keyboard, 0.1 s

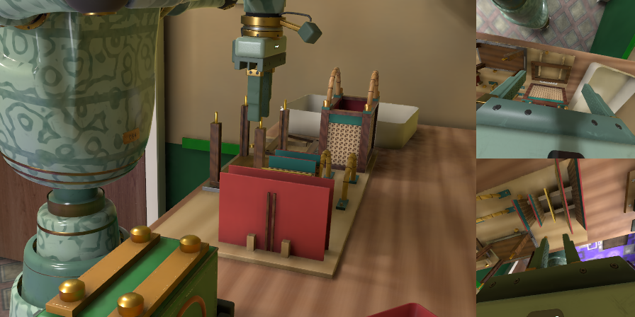R 40 193 854, -1 100 0, -39 -1 -92, 28. L 70 121 1351, 0 100 0, 39 0 92, 110. Base. Camera 406, 1 31 95, 100 -3 0

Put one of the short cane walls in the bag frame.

B 2 18 -0.1
